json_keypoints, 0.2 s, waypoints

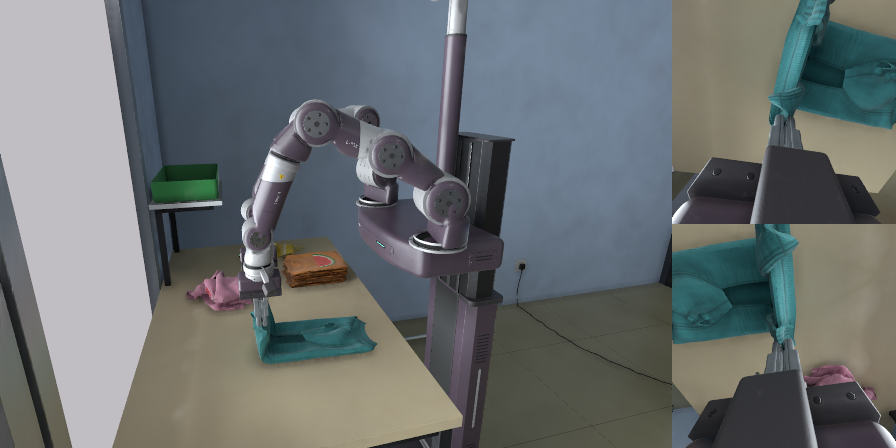R 447 -62 126, 0 6 -100, 100 -4 -1, 4. L 461 87 125, 0 -7 -100, -100 4 -1, 3. Base. Camera 532 972 639, -26 -92 -30, -96 28 0
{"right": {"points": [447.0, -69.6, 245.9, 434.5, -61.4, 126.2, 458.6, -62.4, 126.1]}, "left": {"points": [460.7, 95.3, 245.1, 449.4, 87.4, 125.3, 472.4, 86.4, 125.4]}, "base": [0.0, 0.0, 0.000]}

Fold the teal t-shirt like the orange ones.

{"right": {"points": [449.2, -69.6, 244.6, 437.5, -61.5, 125.0, 459.9, -62.5, 124.8]}, "left": {"points": [462.7, 95.3, 243.8, 452.0, 87.3, 124.1, 474.2, 86.4, 124.2]}, "base": [-20.5, 1.1, 0.000]}
